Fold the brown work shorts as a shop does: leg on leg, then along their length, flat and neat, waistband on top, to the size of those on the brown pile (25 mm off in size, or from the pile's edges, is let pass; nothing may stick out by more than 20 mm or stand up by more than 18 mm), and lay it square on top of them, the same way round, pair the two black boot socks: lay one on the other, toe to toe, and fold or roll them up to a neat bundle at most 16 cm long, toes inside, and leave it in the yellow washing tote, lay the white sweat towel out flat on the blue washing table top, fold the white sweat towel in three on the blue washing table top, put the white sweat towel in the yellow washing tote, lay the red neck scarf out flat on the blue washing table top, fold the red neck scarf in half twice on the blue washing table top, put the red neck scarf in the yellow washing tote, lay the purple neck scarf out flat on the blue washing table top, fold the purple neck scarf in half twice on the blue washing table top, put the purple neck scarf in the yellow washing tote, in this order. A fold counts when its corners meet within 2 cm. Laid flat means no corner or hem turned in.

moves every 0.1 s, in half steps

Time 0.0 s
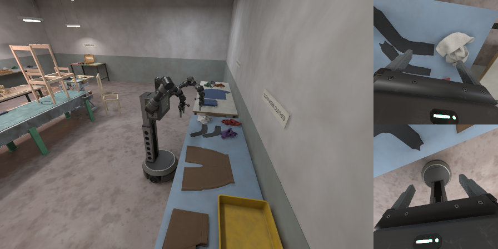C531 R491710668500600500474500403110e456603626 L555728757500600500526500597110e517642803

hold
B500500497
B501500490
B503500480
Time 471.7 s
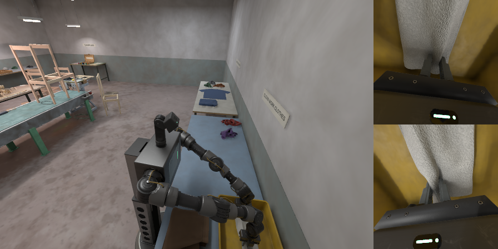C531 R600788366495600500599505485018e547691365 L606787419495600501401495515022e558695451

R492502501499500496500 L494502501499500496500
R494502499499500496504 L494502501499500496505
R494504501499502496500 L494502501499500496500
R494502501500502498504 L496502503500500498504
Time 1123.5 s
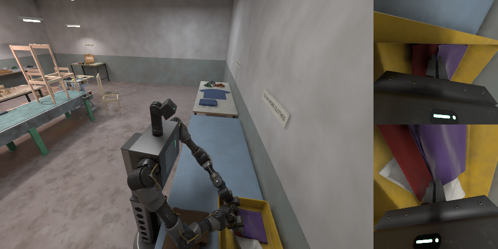C531 R599781383558581491580441488003e501724350 L604784419558581491580441488003e539722493

R504498499500500500513 L504496499500500500513
R506496499 L506494499
R506494499500500500510 L506494499500500500506
R506494499 L506494499
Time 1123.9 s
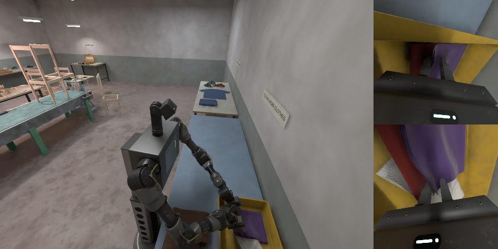C531 R600780383558581491580441488022e502724350 L605783419558581491580441488022e540722492

R506496499 L506496499
hold
hold
hold
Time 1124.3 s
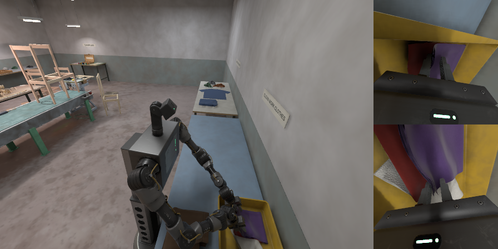C531 R601780383558581491580441488022e502723350 L606783419558581491580441488022e540722492

R496498501500500500503 L498498500500500500503
R494498501500500502509 L494498501500500502509
R490496502 L490496502
R486494502500500502513 L484494503500498502510
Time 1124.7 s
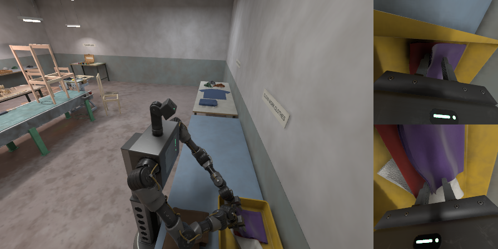C531 R599779383557581491580442488035e502724350 L605782419558581491580442488036e540722492

R478494503501500504500 L480492503501498504500
R476492504501500504504 L476490504501500504504
R480484503 L480482503
R488474502500500502500 L486474502500500502500
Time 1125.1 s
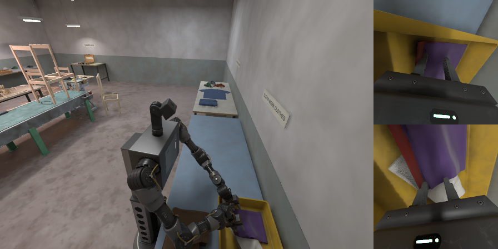C531 R595776383556583491582444488039e499725349 L601779420556582492582443488039e538724495

R494468501 L496466499
R500466500500500500503 L500464500500500502503
R502466500500500500500 L500462500
R500464500 L500462500
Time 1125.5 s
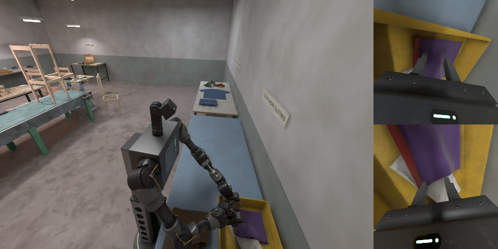C531 R595769383555583492582444488042e498726350 L600771420555583492582444488042e537724495

R500464502 L500462500
R500464500 L502462500500500498500
R502464500500500498500 L502460498
R502464500500500498503 L504460499500500498503
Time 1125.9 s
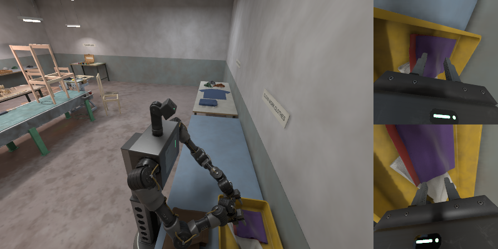C531 R595762384556582492582443488042e498727352 L601763420556583491582444488042e537724495

R504464499 L502462500
R504462499 L502462500
R502464500 L502462500
R502464500500500498500 L502462500500500498500
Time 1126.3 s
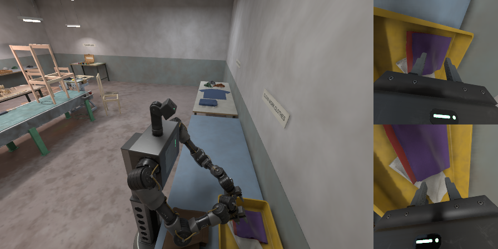C531 R596754383556582492581443488045e499727356 L601756420556582491581443488045e537724493

R502464500 L504460499
R504464499 L504460499500500498503
R504464499 L504462499
R504464499500500498503 L504462499
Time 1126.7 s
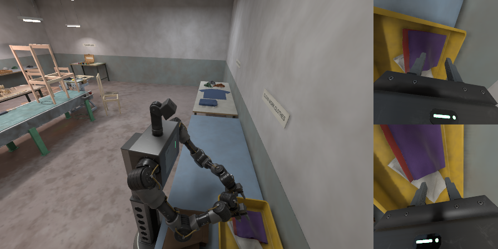C531 R597747383557582492581443488045e500728361 L602747420557582491581442488048e537724491

R504464499 L504462499
R504464499500500498504 L504462499500500498500
R502468500 L504466499
R502474500 L502472500
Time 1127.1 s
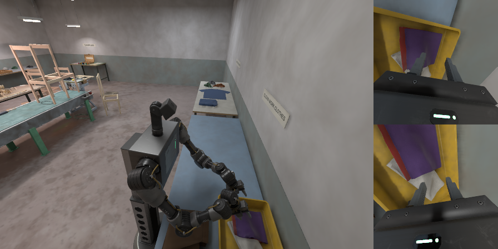C531 R597740383558581492580442488049e502727366 L603740420557581491580442488048e537723488

R502478502 L502476500
R504482499 L502480500
R502486500 L502488500502498498500
L502492500
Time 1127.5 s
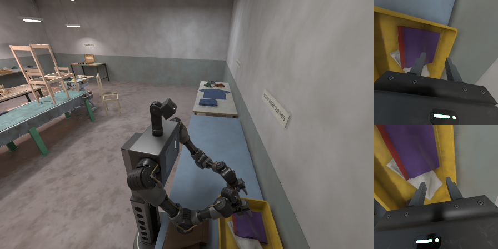C531 R598737383558581492580442488049e503727370 L603737420558581491580441488048e537723486

R500496500 L500496502500500500500
hold
hold
hold
hold
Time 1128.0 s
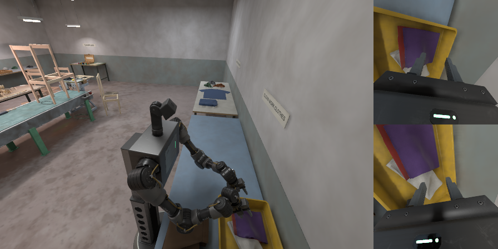C531 R598736383558581492580442488049e504727370 L603736420558581491580441488048e537723486

B496500500
L500500500 B490500500
B482500500
B475500500
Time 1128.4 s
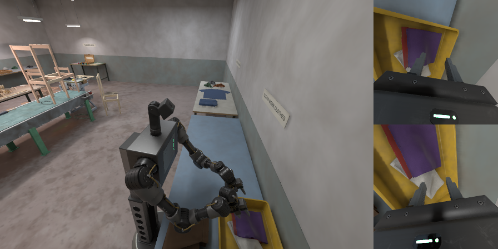C531 R593737384558581492580442488049e500727371 L599737421558581491580442488048e533723487

B468500501
B462500501
B455500501
B450500500
